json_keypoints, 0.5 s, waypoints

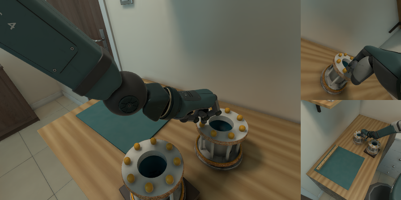R 665 -194 141, 35 -6 -93, 85 -39 35, 0, tips 21 44 80, 18 45 123, 6 44 74. Base. Camera 403 -362 425, 44 70 -57, 79 -61 -13
{"arm": {"points": [622.1, -186.5, 252.7, 656.0, -189.7, 137.2, 673.1, -197.5, 144.2], "thumb": [21.4, 43.7, 80.3], "index": [17.7, 45.0, 123.4], "middle": [6.0, 43.8, 74.2]}, "base": [0.0, 0.0, 0.000]}

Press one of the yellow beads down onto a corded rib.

{"arm": {"points": [626.5, -184.2, 262.0, 662.5, -188.7, 147.2, 679.5, -196.2, 154.5], "thumb": [21.5, 44.4, 80.1], "index": [17.8, 43.5, 122.3], "middle": [6.1, 43.8, 74.2]}, "base": [0.1, 0.0, 0.000]}
